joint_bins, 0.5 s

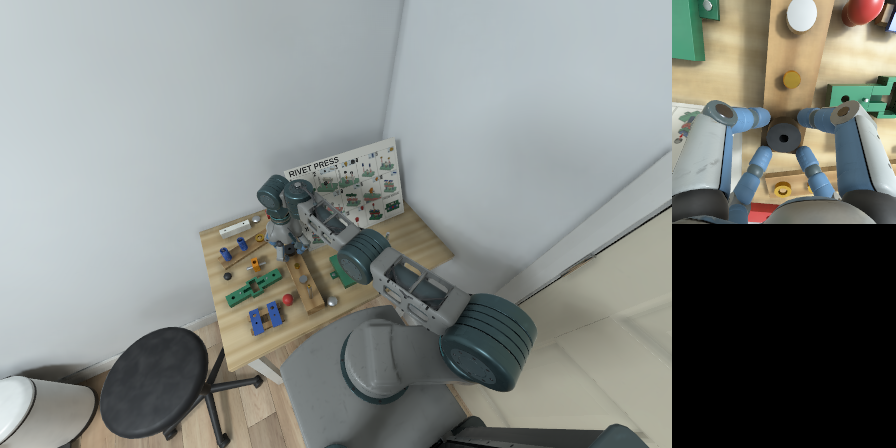R joints 117 -135 90 3 -21 88 -12, 491 49 63, -2 1 -100, 63 78 0, 51, tips 0 -35 157, 35 0 157, 0 35 157, -35 0 157. Torso joints 586. Base. Head -28 52. Camera 7 128 791, 54 -29 -79, -47 -88 0

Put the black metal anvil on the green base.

127 129 128 128 128 128 128 66 128 132 128 124 128 128 128 124 128 132 128 128 128 128 128 128 128 128
